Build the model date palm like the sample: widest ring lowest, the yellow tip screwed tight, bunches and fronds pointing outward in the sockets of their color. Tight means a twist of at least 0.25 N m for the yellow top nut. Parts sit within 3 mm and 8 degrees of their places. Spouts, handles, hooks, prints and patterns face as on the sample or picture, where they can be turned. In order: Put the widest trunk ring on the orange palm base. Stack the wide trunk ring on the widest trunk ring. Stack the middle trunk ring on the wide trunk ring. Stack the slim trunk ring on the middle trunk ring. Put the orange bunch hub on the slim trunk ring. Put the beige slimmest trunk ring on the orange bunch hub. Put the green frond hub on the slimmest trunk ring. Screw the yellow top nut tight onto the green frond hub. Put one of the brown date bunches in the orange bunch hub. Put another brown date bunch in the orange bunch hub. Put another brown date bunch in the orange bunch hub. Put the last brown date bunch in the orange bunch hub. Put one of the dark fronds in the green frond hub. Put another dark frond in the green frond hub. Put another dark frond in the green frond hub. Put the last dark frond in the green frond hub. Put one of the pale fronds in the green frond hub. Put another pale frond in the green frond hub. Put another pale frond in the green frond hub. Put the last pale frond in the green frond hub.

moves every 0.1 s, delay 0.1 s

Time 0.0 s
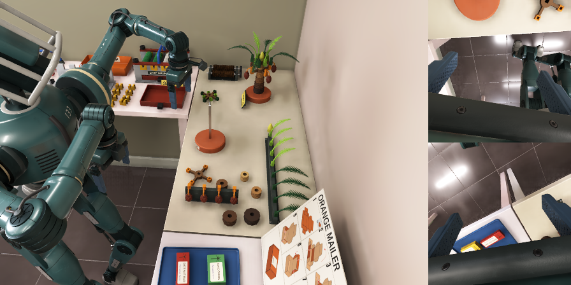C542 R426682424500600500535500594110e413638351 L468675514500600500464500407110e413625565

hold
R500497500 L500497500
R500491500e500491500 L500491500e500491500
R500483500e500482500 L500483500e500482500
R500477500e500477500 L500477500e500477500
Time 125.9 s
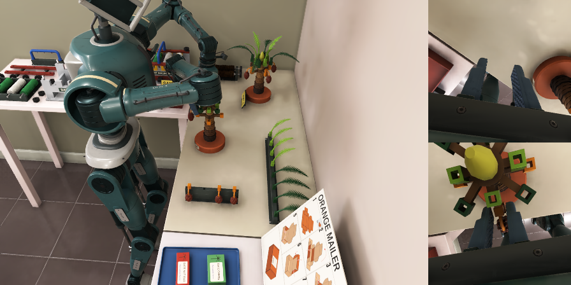C542 R481699527532595499495500400019e493630461 L491705574499600500539500408035e451636635

R498492500 L502494503
R495485500 L505488508
R494483500 L512488520
R495483499 L518491530
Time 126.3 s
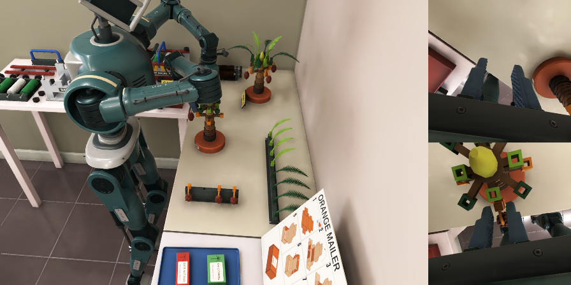C542 R479694527532595499496500400019e492627461 L494701578500600499539500408035e448635636

R497481495 L518495531
R501480487500501500507 L514499525
R508480473500505502500 L512501520501500500500
R515482461500510504500 L512502519
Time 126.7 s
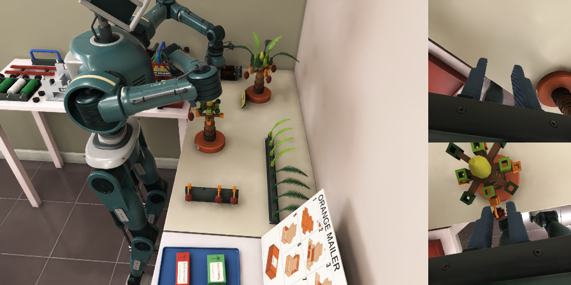C542 R480686521531595498492500400026e492623454 L500700590499600499539500408035e444636637

R516488461501512504500e499493456 L516505525
R514493468501512504500 L518508531
R510497477500511504500 L515511527
R509499481500510503500 L510511517
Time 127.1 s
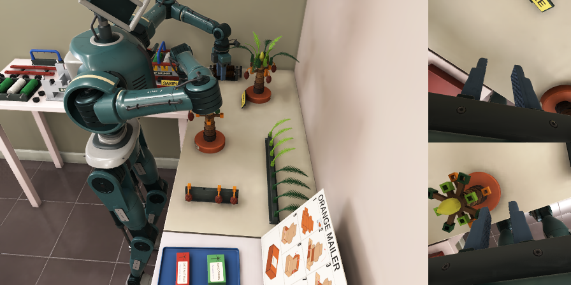C542 R486682507524597494475500403026e492622438 L507703601499600499539500408035e443636637

R511500477501512504500 L505507507
R514501468502517506500
R518505460503524507500 L500500500
R521511455505529508500
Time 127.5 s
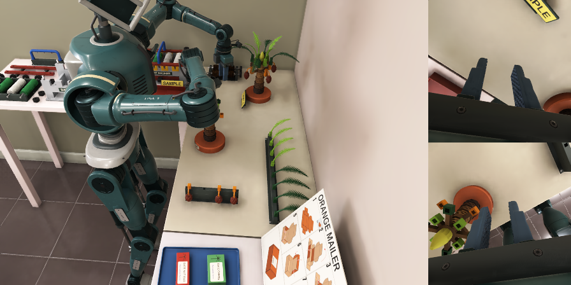C542 R492683494515599492452500412026e489624423 L508705603500600500539500408035e444636637

R522517454506532509500
R522521455507532508500
R520523460508530507500
R517523465508527505500
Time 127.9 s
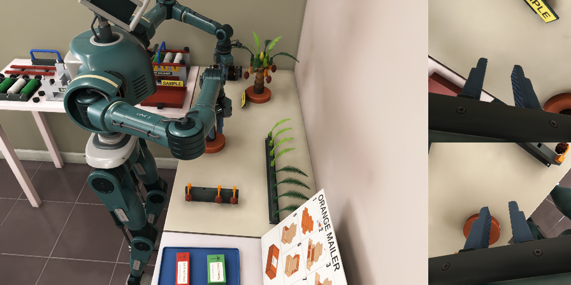C542 R501691475500600500417500444026e480633403 L508705603500600500539500408035e444636637

R513520474506521503500
R510515482504515502500
R508513486503512501500
R509515485504512501500
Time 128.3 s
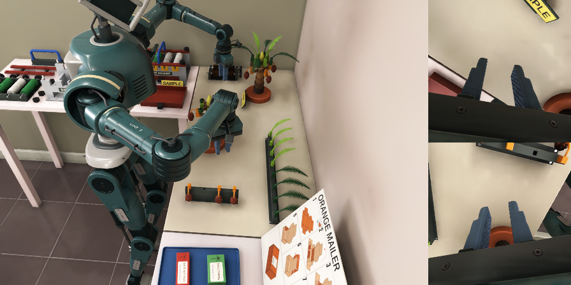C542 R506698466497600508406500467026e473638395 L508705603500600500539500408035e444636637

R513521478505517501500
R516528471507521501500
R517532468507520501500e480511483
R516532470506518500500
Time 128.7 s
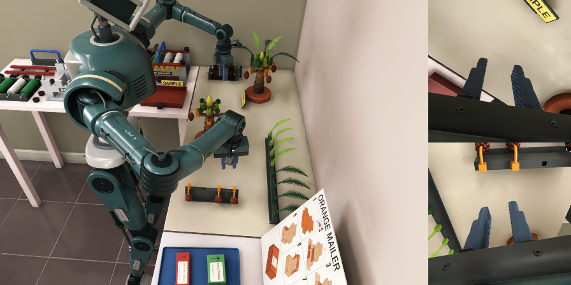C542 R513710455499598518400500494026e466643388 L508705603500600500539500408035e444637637

R512525479504513500500
R507518488502507500500
R504510496501503499500
R501503499
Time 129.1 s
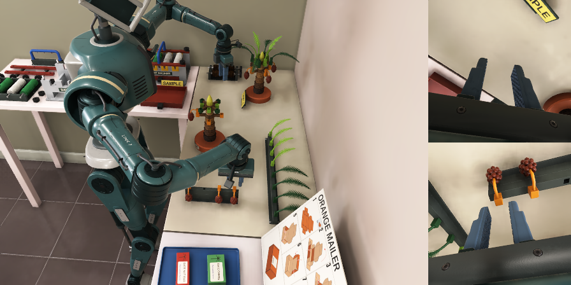C542 R516718449501597522400500507026e462647386 L508705603500600500539500408035e444637637

hold
hold
R500507500
R500515500
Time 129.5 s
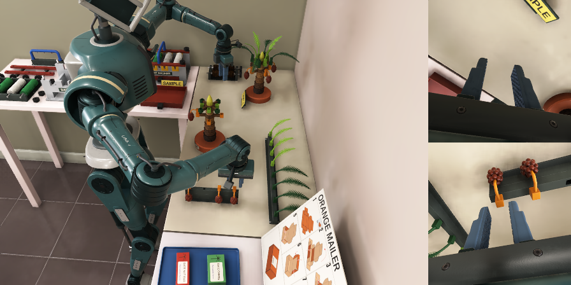C542 R516719449502597522400500508026e462647386 L508705603500600500539500408035e444637637

R499518501500499501500
R499516501
R500510501
hold
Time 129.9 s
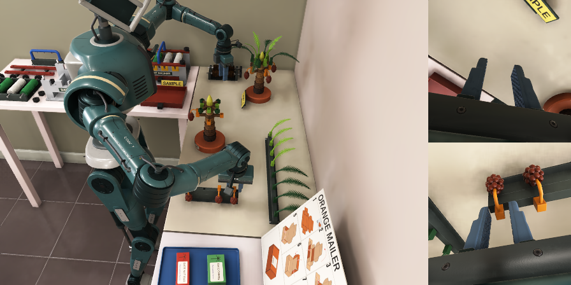C542 R516725449501597522400499507026e463650387 L508705603500600500539500408035e444637637

hold
R500499500499500499474
hold
R500500499500500500500
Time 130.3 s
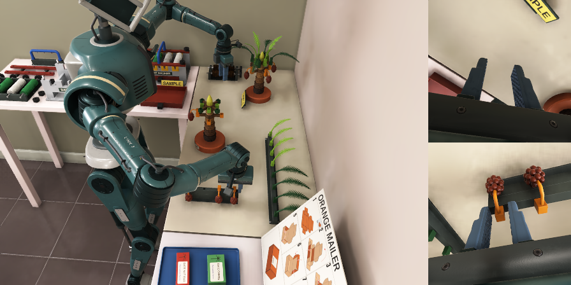C542 R516725449502598522400500507015e463650387 L508705603500600500539500408035e444637637

hold
hold
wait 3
R500492499
R500484498
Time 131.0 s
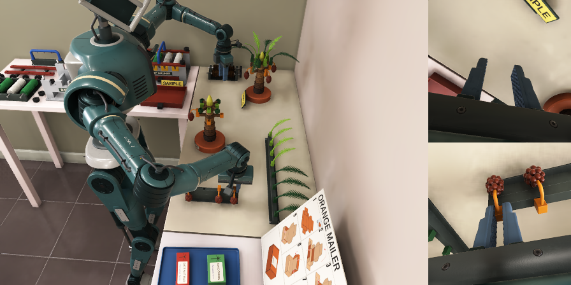C542 R516724449501598522400500507010e463649387 L508705603500600500539500408035e444637637

R500479498
R500479500
R499479504
R499477508
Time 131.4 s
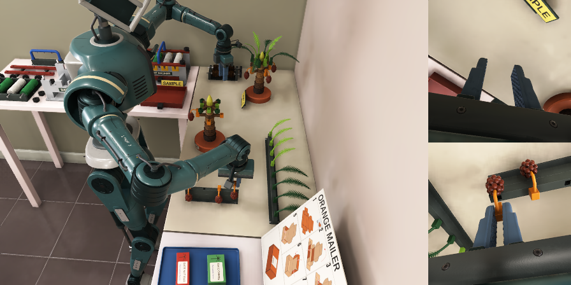C542 R516715449502598522400500507010e462646386 L508705603500600500539500408035e444637637

R496471518500497500500
R493466529500492500500
R491466537500480500500e521486517
R489469541499468501500e526485522
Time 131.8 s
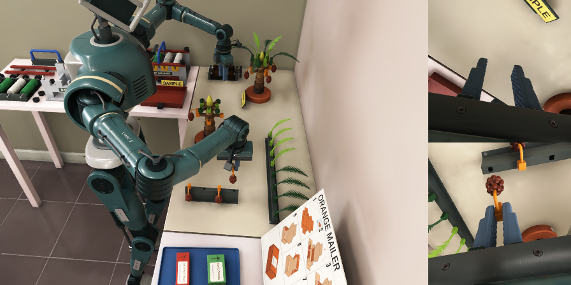C542 R513702460499598522400500492010e467641390 L508705603500600500539500408035e444636637

R490474539499463500500 Le501499499
R490479535499461500500
R491480533500461500500
R491483530500462500500
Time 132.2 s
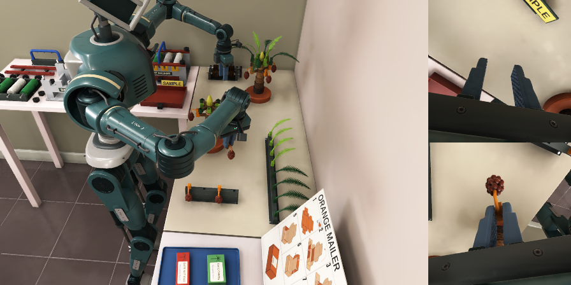C542 R509692476488598516421500439010e479636402 L508705603500600500539500408035e444636637

R492484529500462499500
R493484528499461499500
R493485527499461499500
R493485526500461499500
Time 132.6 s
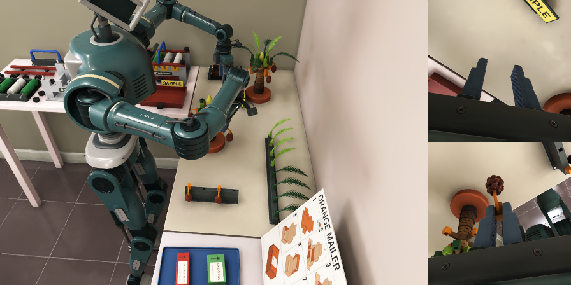C542 R505685488482598506467499406010e487633415 L508705603500600500539500408035e444636637

R494485526500461499500
R494485526500461499500
R494485526501462499500
R494484527501462499500
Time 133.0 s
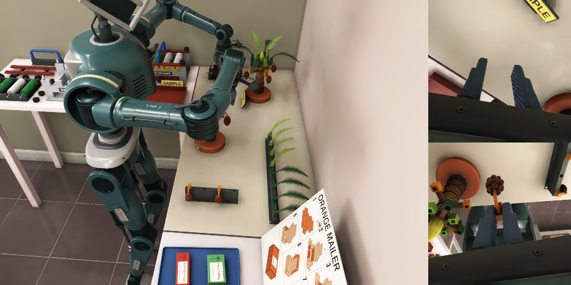C542 R503678499483599496524500403010e491630429 L508705603500600500539500408035e444636637

R494484528501461499500e504480534
R494484529501461499500e502478535
R494483530501461499500e500481534
R494482532501461499500e497478535
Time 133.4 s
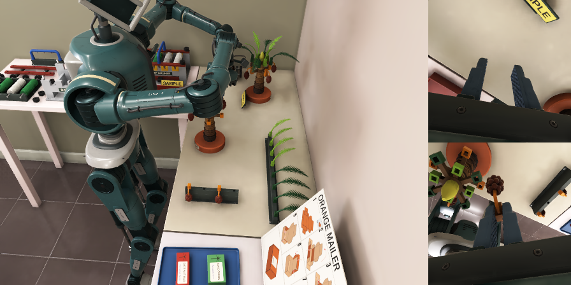C542 R500671512489599488574500432010e492622444 L508705603500600500539500408035e444636637

R494483535501461499500e495480537
R492486540501462500500e493483541
R491495543501466500500e491487543
R491507544501472499500
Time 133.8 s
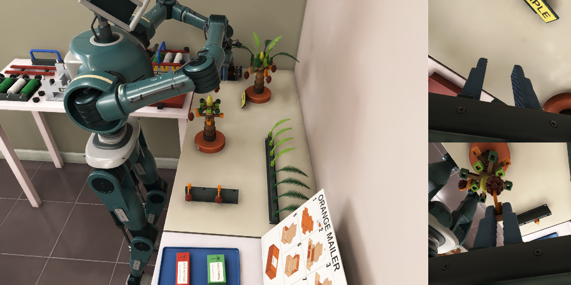C542 R497666528497599485598500481010e489614462 L508705603500600500539500408035e444636637

R493526536501484499500
R495541525
R497548513
R499547506e504530506
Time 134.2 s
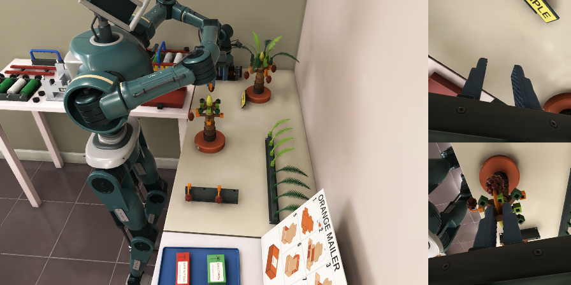C542 R494681540500599486600500495010e488622473 L508705603500600500539500408035e444636637

R499538502500500500500
R500525500
R501512499
R500504500
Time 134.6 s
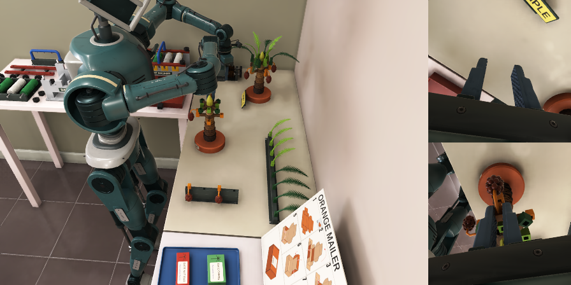C542 R494693540500599486600500495010e489630474 L508705603500600500539500408035e444636637

R500500500
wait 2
R500501498
R500503497
R500505497501500501500
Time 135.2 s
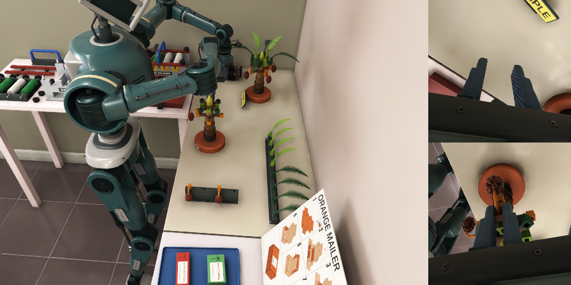C542 R494693540500599486600500495010e489630473 L508705603500600500539500408035e444636637

R500505497
R500505498
R499505499
R499506500
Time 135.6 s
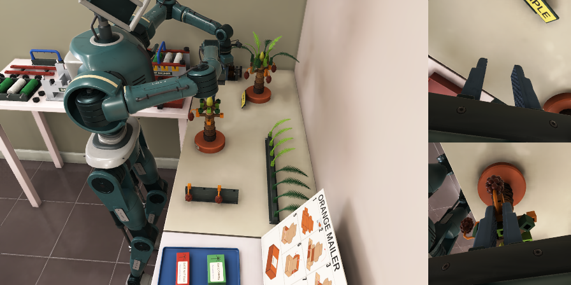C542 R494695539499599487600501495010e490631472 L508705603500600500539500408035e444636637

R500506500
R500506500
R500505500
R500506500
